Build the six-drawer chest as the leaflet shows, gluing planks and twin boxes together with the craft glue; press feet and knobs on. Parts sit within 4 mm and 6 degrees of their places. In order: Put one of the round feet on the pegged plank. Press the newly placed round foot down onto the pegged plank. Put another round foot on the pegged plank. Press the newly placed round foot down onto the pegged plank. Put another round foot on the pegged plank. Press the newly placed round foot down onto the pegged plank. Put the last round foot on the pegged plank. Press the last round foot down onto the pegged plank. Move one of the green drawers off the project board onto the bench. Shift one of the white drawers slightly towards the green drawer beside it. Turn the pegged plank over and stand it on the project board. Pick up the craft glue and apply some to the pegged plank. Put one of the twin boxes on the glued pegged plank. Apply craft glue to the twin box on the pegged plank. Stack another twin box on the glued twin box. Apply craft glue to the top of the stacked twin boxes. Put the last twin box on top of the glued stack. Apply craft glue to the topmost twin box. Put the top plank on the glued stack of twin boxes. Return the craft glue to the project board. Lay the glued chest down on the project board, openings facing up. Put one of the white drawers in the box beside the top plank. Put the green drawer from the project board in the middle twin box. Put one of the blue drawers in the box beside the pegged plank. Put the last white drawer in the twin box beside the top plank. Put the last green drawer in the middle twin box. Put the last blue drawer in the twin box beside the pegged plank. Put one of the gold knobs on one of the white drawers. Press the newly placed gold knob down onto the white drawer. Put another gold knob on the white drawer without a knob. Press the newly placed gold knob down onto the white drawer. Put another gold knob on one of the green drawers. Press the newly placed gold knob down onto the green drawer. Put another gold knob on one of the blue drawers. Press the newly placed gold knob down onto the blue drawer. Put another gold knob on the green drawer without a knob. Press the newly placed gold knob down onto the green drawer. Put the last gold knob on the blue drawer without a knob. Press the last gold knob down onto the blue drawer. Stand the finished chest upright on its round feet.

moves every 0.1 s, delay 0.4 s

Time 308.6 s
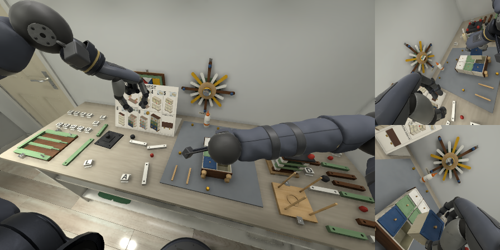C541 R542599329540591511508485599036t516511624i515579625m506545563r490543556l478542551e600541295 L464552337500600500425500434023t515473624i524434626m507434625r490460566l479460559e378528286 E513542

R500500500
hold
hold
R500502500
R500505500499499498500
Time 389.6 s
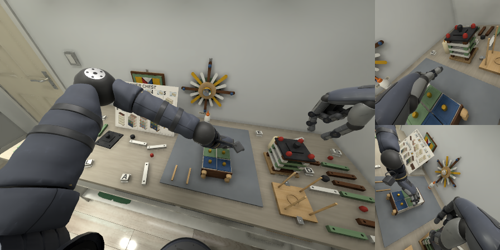C541 R585552308500600500464500593007t515531624i515562625m506544575r490540566l479539560e639535228 L545612329519597482433500426001t558412586i518396624m503396625r484391618l461396599e446534331 E513542

Ri500501500 Lt474541491i499509498l501500495
Rt514504500i500511501m500499504r500500501 Lt474542490i499509498m500500499l501499496
Rt538522492i500540498m498511532r500500517l500500504 Li498506498
Rt548540477i503562486m496555550r496527548l497508529 Lt488534494i498503499l500500499
Rt535553462i508561476m495599527r493579546l487542544 Lt494512500
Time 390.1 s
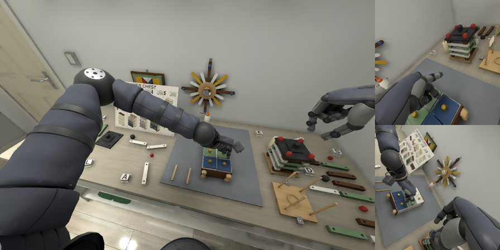C541 R585552308500600500464500593007t515531624i515562625m506544575r490540566l479539560e639535228 L545612329519597482433500426000t552413591i515440628m506457575r490460567l477462563e446534331 E513542

Rt504554456i509541475m500596493r493598515l478575524 Lt497504499i499503499
Rt492535470i508519485r496576484l483573496 Lt498502499i499502499
Rt494514487i504504497m503511492r500524488l494534489 Lt498500499
Rt498499501i499493507m501492506r501503497l501510493 Li499500500
Rt498485511i492463524m499456520r501476513l502494505 Lt499500500i499500500
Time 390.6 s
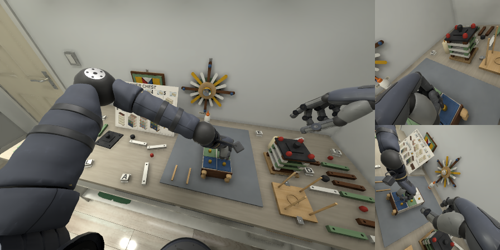C541 R585552308500600500464500593026t567568604i518622615m502597627r486567616l476548591e639535228 L545612329519597482433500426000t525455581i517450625m506456574r490460566l478461560e446534331 E513542

Rt488472514i491431526m500413502r504429508l506465512 Lt499500500
Rt476461508i495424515m502410465r506408473l514430495
Rt468459496i500444501m503443454r506434452l516434466 Lt499500500i500501500
Rt475470492i501476497r503475457l505462458
Ri500492498l505491475
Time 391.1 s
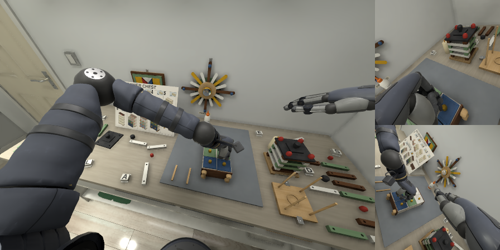C541 R585552308500600500464500593019t560597580i522628611m504634617r483632609l460615593e639535228 L545612329519597482433500426000t523456580i517451625m506456574r490460566l477462559e446534331 E513542

Rt493496496i500497499m500499494r500499493l503500494
R500501501499501500500t498498499i500497499m500500495r500500496l501500496 L499499501499499500500i500499500
R498507507496507501500t498499499i500497499 L496497505496495500500
R496514514492514503500 L492494511492489500500
R495522522487522506500 L487491518487482500500i500498501
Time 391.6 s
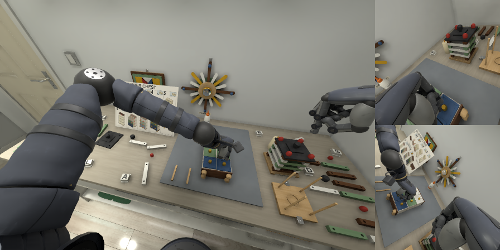C541 R585552308500600500464500593000t524546582i517552626m506544580r490540570l477538564e639535228 L545612329519597482433500426000t521456580i517453624m506456574r490460566l477462559e446534331 E513542

R495526526485526507500e492487529 L484489523483478500500i500498501e486495498
R495527525485526506500e491487529 L485492522483478500500e487495498
R495525522486524505500 L486495518485480500500i499499500e489498498
R496526521487523506500 L486497517485481500500
R496527521487523506500 L485499519484480500500
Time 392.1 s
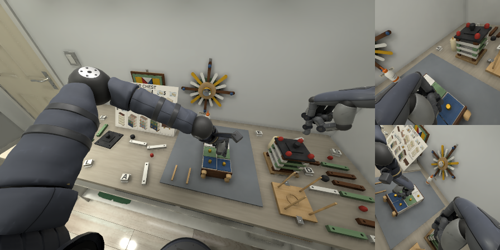C541 R583557313494599489482510598000t521545580i517548625m506544575r490540566l478538560e638533235 L542610334522594475445491417000t521456580i518455624m506456574r490460566l477462559e442533331 E513542

R496528521487523505500 L486502518485481500500i500498501
R496528521487522505500 L487504517487482500500i500498501
R496529521487523506500 L486506518486481500500
R497531520487524506500e488504526 L485508518484479500500
R496531519487523505500 L486510517485481500500
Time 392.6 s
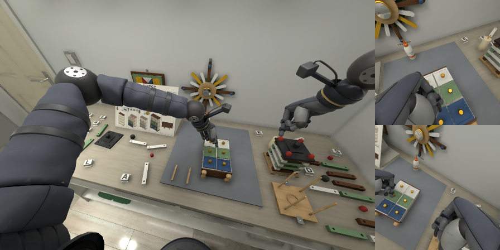C541 R580571325472591470523536590000t521545580i517548624m506544575r490540566l478538560e633529251 L535607344536584459480463409000t521456580i518455624m506456574r490460566l477462559e436533330 E513542

R496530519488521505500 L487511516487482500500e497508501
R496533519487522505500 L486514516486481500500e497510501
R496535520486524506500 L485517517485480500500e497512501
R496536519487523506500 L485520517485481500500
R496534518488522505500 L485521517485481500500
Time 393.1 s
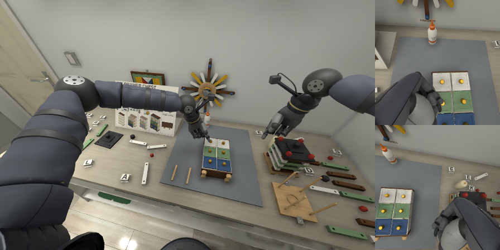C541 R578587336449579466552560561000t521545580i517548624m506544575r490540566l478538560e627531265 L528610353552571453512439421000t521456580i518453624m506456574r490460566l477462559e432539330 E513542

R496536519487523505500 L484525518484479500500
R496540520486524506500 L484528519483477500500
R495544521485526506500 L487525516485481500500
R494545521485526506500e474532523 L491518510490487500500
R496536516489520505500 L495508505495493500500
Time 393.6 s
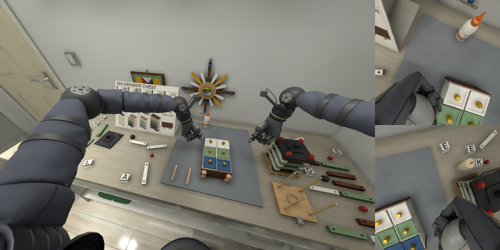C541 R575606347428564474562576519000t521545580i517548624m506544575r490540566l478538560e620540278 L521619362569559457535421450000t521456580i518453624m506456574r490460566l477462559e430546331 E513542

R498522510493514503500 L498502501
R499509504
R500503500499502500500
R500500500
hold
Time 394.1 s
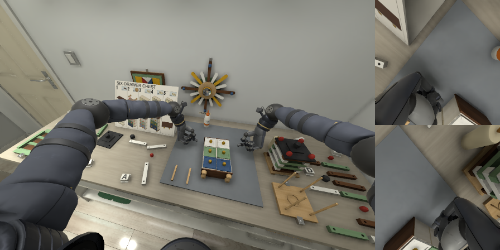C541 R572627358414551494551582473000t521545580i517548624m506544575r490540566l478538560e608556290 L515629369580550467546413481000t521456580i518453624m506456574r490460566l477462559e431555331 E513542

R498500500 L501500500
R492501501 L507501498
R486502501 L514503495
R482504501 L518504494e514498503
R482504502 L518504495
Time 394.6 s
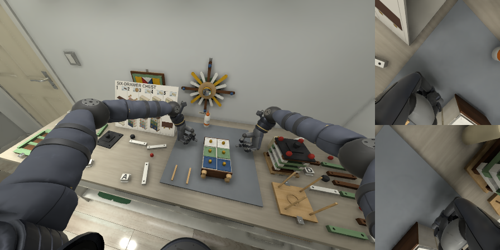C541 R571629359413550498548581467000t521545580i517548624m506544575r490540566l478538560e606559292 L515629370580550467546413481000t521456580i518453624m506456574r490460566l477462559e431555331 E513542

R486502502 L514503497
R492501501 L508502498
R495500501 L506500499
R494500500 L505499499
R494499501 L505499499
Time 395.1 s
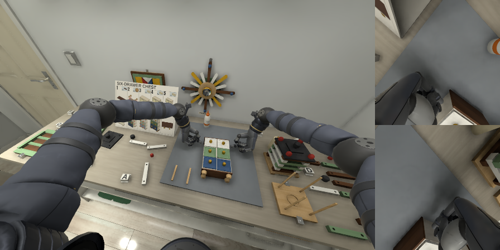C541 R565631360413550498548581467000t521545580i517548624m506544575r490540566l478538560e604560293 L521631368580550467546413481000t521456580i518453624m506456574r490460566l477462559e436555332 E513542

R493499501 L506500498
L506500498
hold
R493501500
Ri500497499 Li499500500
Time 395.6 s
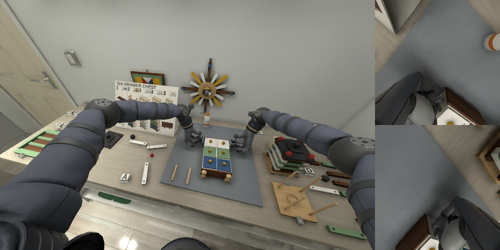C541 R561631361414550498548581467000t521545580i517549625m506544575r490540566l478538560e602560294 L525631367580550467547414481000t521456580i517452625m506456574r490460566l477462559e438556333 E513542

L506500498500501499500
hold
R493499500 L506499497i500501500
R492489497i501497499 L505490494
R492478494i501496499 L505479491i500502499
R493470490e513480493 L504470488
R492468488e514478491 L503468485i501507498
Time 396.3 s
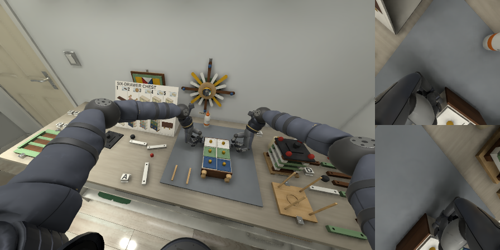C541 R561631361414551498548581467000t521545580i517549625m506544575r490540566l478538560e602560294 L525631367580550467547414481000t521456580i517451625m506456574r490460566l477462559e439556333 E513542

R492469486i501492497e513479490 L502470483i501510497
R492471485e513480489 L502471483
R492474483 L502473481i501508498
R491473481 L502473478i501509497
R490474479 L502474476
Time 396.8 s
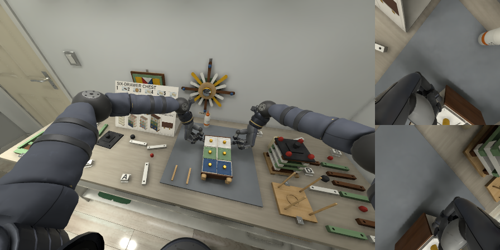C541 R560620357414551498548581467000t521545580i517551625m506544575r490540566l478538560e608553291 L525620363580551467547414481000t521456580i516445626m506456574r490460566l477462559e435550332 E513542

R490476477 L501476474e490481494
R489478475 L501478473i501508497
R489479474 L501480471
R489481473i500497499 L501481469i501508497
R488483471 L501482468
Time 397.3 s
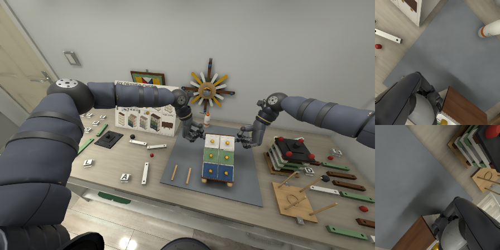C541 R559605347414551498548581466000t521544580i518547624m506544575r490540566l478538560e616543283 L523606353580551467547414481000t521456580i517450625m506456574r490460566l477462559e427540329 E513542

R488486469i500497499e511491483 L501485467i502509497
R488488469e510491483 L500488467i502510496
R488490468e510494483 L500491466i502511496
R488493468e510496483 L500492466i501508497
R488496471e508498486 L501495468i501508497
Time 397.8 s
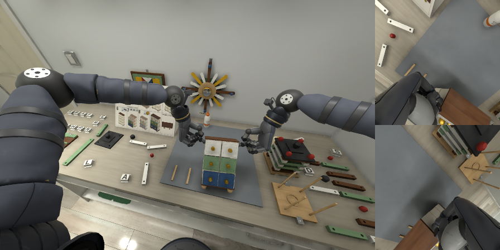C541 R556596332414551498548581467000t521544580i517548625m506544575r490540566l478538560e623537273 L520596339580551467547414481000t521456580i517450625m506456574r490460566l477462559e420532325 E513542

R489499474i501495498e507500488 L502498472i501507497
R489502478e506501490 L502501476
R489503482e504500493 L503502480
R491502489i501496498e501501498 L504502487i500502499
Re499500502 Li499500500
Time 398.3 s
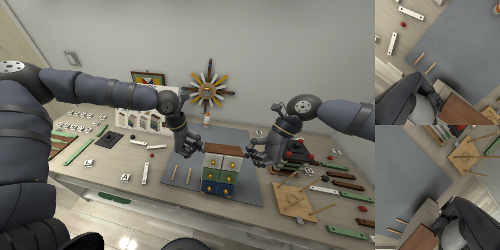C541 R553592317414551498548581467000t521544580i517548624m506544575r490540566l478538560e629534263 L517593323580551467547414481000t521456580i518455624m506456574r490460566l477462559e415527322 E513542

hold
Li500499500
Ri500497499
Ri500498499
R492502500i500499499 L506501497i499497501
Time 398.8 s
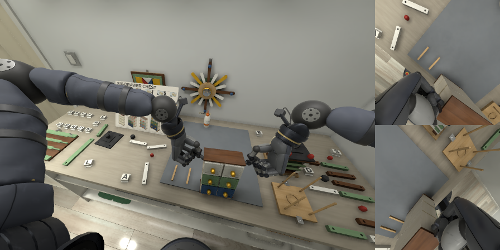C541 R552592310414551498548581467000t521544580i518545623m506544575r490540566l478538560e632535259 L516593317580550467546414481000t521457581i518457623m506456574r490460566l477462559e413526320 E513542

R491502497i499500500 L506502494
R491503493 L505503491i499497501
R491503491i499501500 L505503489i499496501
R491504492i499501500 L505503489
R491504492i499502500 L505503490i499496501
R491504492 L505503490
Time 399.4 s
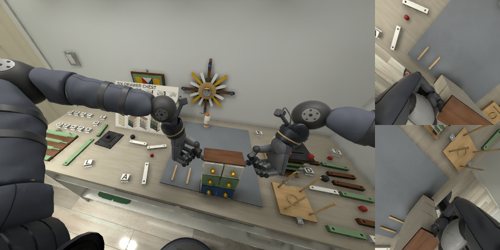C541 R552593310414551498548581467000t521544580i518545623m506544575r490540566l478538560e632535258 L516593316580550467546414481000t521457581i518456623m506456574r490460566l477462559e412526320 E513542

R491504492 L505503490i499495501
R491504493i499504501 L505503491i499494501e507496502
R492503496 Li498494502e507495502
R492503499i498505501 L506502497i498493502
Ri498505501 Li499495501
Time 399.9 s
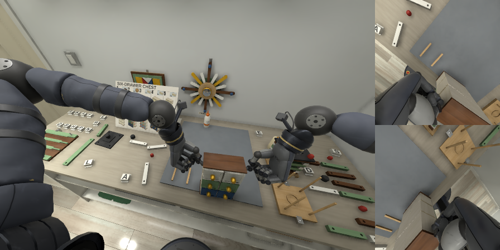C541 R551593305414551498548581467000t521544580i518545624m506544575r490540566l478538560e633535256 L515593312580550467547414481000t521457581i518455623m506456574r490460566l477462559e412526320 E513542

Ri498506501 Li499495501
Ri498506501 Li499494501
Ri498507502 Li499495501
Ri498508502 L505502499i499494501
R494503500 L504502499i498493501
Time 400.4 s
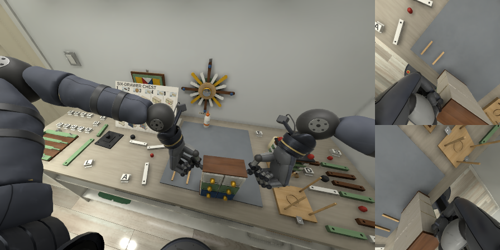C541 R551594303414550498548581467000t521544580i518546624m506544575r490540566l478538560e634536254 L515594309580550467546414481000t521456580i517453624m506456574r490460566l477462559e412524319 E513542

R496503500i497509502 L502502500
R497502500500500501500i497509502 L500501500i498492502
R499501500i497509502 L498501500
R501500499i497508501 L497500500i498491502
R502500499i498507501 L496500500
R503500499 Li500501500
R503500500i500499500 L498500500i501504499
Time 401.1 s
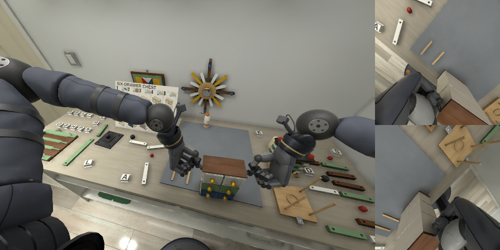C541 R551594302413550498547582467000t521544580i517550625m506544575r490540566l478538560e634536254 L514594309580550467546413481000t521456580i517450625m506456574r490460566l477462559e412525319 E513542

R502500500i501496499 L496500500i501504499
R502500500 L492499501
R504500499i500497499 L487498503
R508499498 L483497504i500501500
R513498498i500499500 L483496503
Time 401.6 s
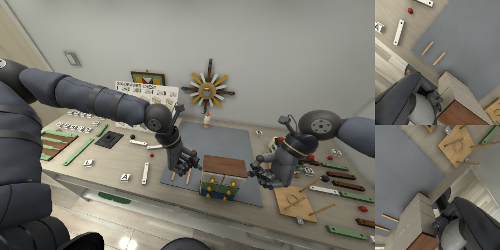C541 R552594302413550498547582467000t521544580i517551626m506544575r490540566l478538560e635536253 L513594309580550466546413481000t521456580i517450625m506456574r490460566l477462559e410525318 E513542

R516496499 L486496503
R516496499 L493498502
R514497499
R509498499
L500500500
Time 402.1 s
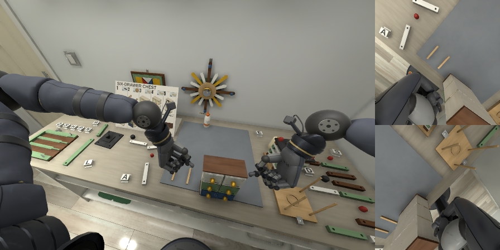C541 R557593302413550498547582467000t521544580i517548625m506544575r490540566l478538560e636537250 L506593310580550466546413481000t521456580i517452625m506456574r490460566l477462559e403527314 E513542

hold
hold
hold
R502497501503495499500 L496495503504505501500
R505492503506489497500e498492502 L491490507508512502500
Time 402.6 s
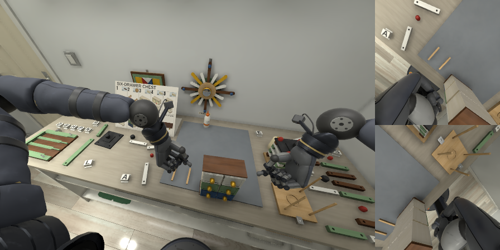C541 R561592301413549498547582467000t521544580i517547624m506544575r490540566l478538560e637538245 L504592311580550466546413481000t521456580i517452625m506456574r490460566l477462559e400528313 E513542

R507486504511482495500 L486484511513519502500
R508482505514476494500 L482480514516524503500
R509480505516473493500 L480478515518527503500e491493488
R510479505517471493500 L481477514519528504500
R510479505517471493500 L481477514519528504500
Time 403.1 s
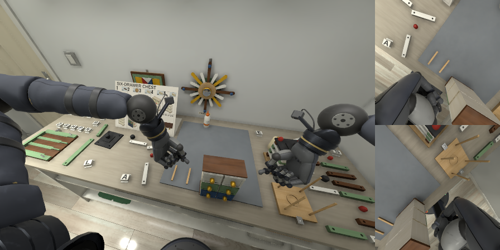C541 R563590302415552492553582478000t521544580i517547624m506544575r490540566l478538560e637537246 L501590313575554461544416468000t521456580i517452625m506456574r490460566l477462559e399527312 E513542

R509479505517471493500 L480477514519529503500
R509479504517471492500e500492494 L480477514519529503500
R509479504518471492500e500492491 L480477513519528504500
R509479503518471493500 L480476512519528504500
R510479502517471493500 L480477512519528503500
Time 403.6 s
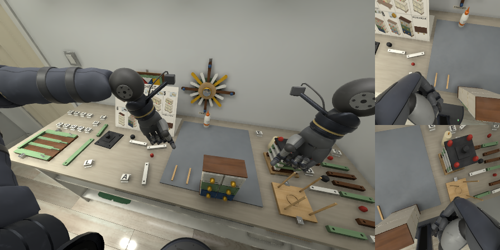C541 R569579304433569470560573532000t521544580i517547624m506544575r490540566l478538560e636533246 L490578320548573452521437425000t521456580i517452625m506456574r490460566l477462559e394525306 E513542

R510479502517471493500 L480477512519529503500
R509479503517471493500 L479478512519529504500e487506485
R509479502517471493500 L479478511519528504500e488506485
R509479501517470492500 L480478511519528503500e488509486
R510480501517470492500 L481479510518527503500
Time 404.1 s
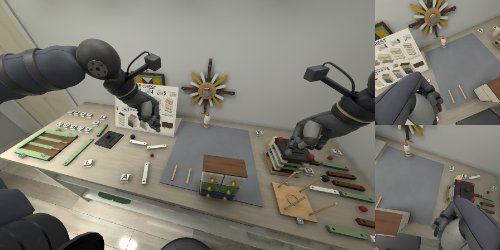C541 R575568306463587467537546580000t521544580i517547624m506544575r490540566l478538560e636530242 L478566328520591463478468408000t521456580i517452625m506456574r490460566l477462559e387527299 E513542

R510481502517472493500 L482482509516524503500
R510483501515475494500 L487488507511517502500
R508486501512479495500 L492493504507510502500
R506491501508486497500 L497497502
R503495500505492498500
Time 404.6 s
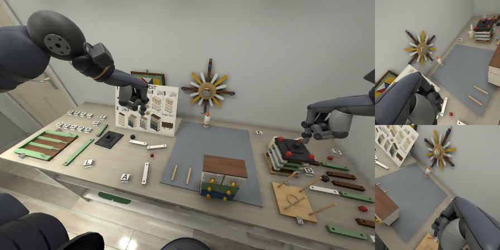C541 R581558307491598485491515598000t521544580i517547624m506544575r490540566l478538560e638533234 L467555335502600492435495425000t521456580i517452625m506456574r490460566l477462559e380532292 E513542

R501498500502496499500 L500500500
hold
hold
hold
hold
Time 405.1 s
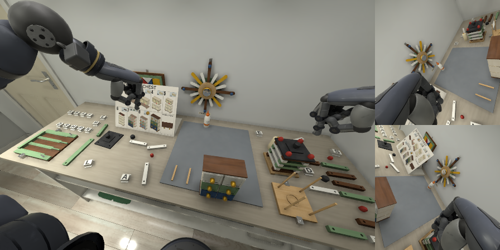C541 R585552308500600500464500593000t521544580i517547624m506544575r490540566l478538560e639537229 L463552337500600500425500433000t521456580i517452625m506456574r490460566l477462559e378534290 E513542

Lt500499507i499491502
Lt498507528i498478504
Lt495531542i497458502l501500500
Lt495549534i499452497
Lt496548515i500467496l501499500
Lt499526502i501483496
Lt499511498
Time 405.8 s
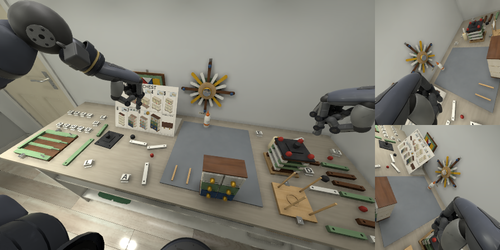C541 R585552308500600500463500593000t521544580i517547624m506544575r490540566l478538560e640537229 L463552337500600500425500433000t521456591i516443627m506456574r490460566l477462559e379534290 E513542

Lt500504499
hold
hold
hold
hold
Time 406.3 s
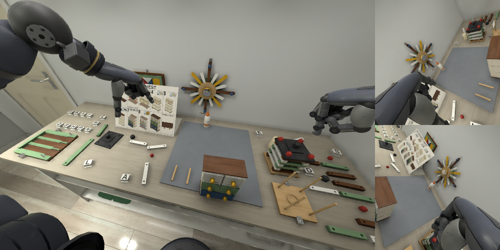C541 R585552308500600500463500593000t521544580i517547624m506544575r490540566l478538560e640537229 L463552337500600500425500433067t515509624i515396624m506456574r490460566l478461559e379534290 E513542

Rt501501505i499510503
Rt498492529i497524505
Rt495467543i496544502l501500500
Rt495450535i499543499
Rt496452514i500536495
Rt499474501
Rt500489498l501501500
Rt500495499
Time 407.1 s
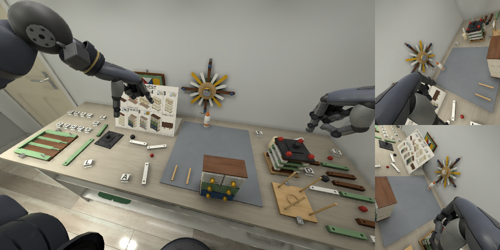C541 R585552308500600500463500593000t520542599i515563628m506544575r490540566l478538560e640537229 L463552337500600500425500433070t515512623i516398625m506456574r490460566l478461559e379534289 E513542

hold
hold
hold
hold
hold
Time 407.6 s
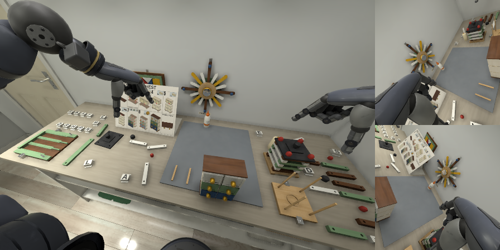C541 R585552308500600500463500593070t515489623i515606624m506544575r490540566l479539560e640537229 L463552337500600500425500433070t515512623i516398625m506456574r490460566l478461559e379534289 E513542

hold
hold
hold
hold
hold
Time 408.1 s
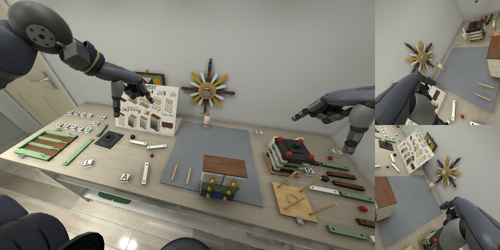C541 R585552308500600500463500593072t515487623i515606624m506544575r490540566l479539560e640537229 L463552337500600500425500433070t515512623i516398625m506456574r490460566l478461559e379534289 E513542

hold
hold
hold
hold
hold
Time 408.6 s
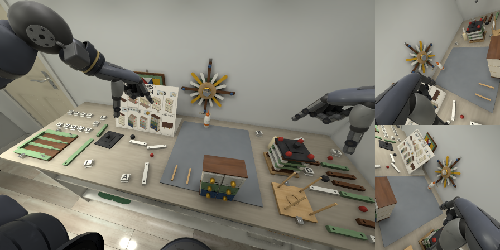C541 R585552308500600500463500593072t515487623i515606624m506544575r490540566l479539560e640537229 L463552337500600500425500433070t515512623i516398625m506456574r490460566l478461559e379534289 E513542

done
